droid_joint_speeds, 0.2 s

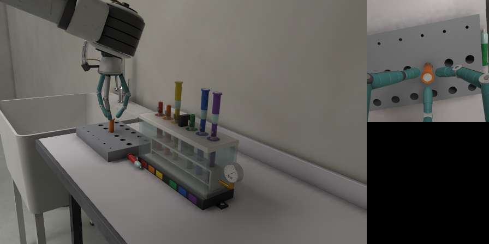R joints 67 32 -80 101 70 -91 32, 569 -92 97, 0 0 -100, 82 57 0, 28, tips 0 -20 199, 18 10 199, -18 10 200. Torso joints 485. Base. Camera -109 -895 411, 77 56 -30, 60 -80 5

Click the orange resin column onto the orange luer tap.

[-0.11, -0.03, -0.06, -0.10, -0.12, 0.12, -0.04, 0.84, 0.000, 0.000, 0.000, 0.000, 0.000, 0.000, 0.000, 0.000, 0.000, 0.000, 0.000, 0.000, 0.00]
